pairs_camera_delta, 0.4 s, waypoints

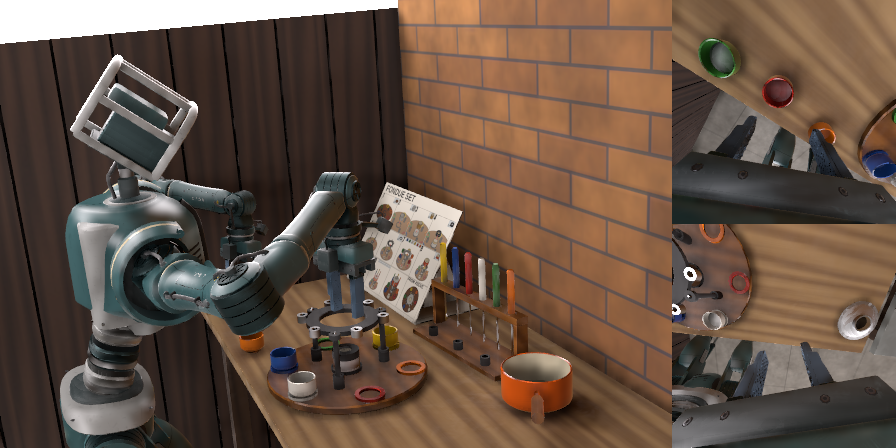R 19 145 1446, 7 96 26, 65 15 -75, 46. L -235 156 2064, 0 98 18, 69 13 -71, 74. Base. Camera 803, -8 -96 -27

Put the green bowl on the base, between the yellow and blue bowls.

R: position x=+0 y=+0 z=+0 rotation rx=-0.1 ry=+0.0 rz=+0.0 | L: position x=-47 y=+1 z=+131 rotation rx=-5.8 ry=-7.9 rz=+4.0
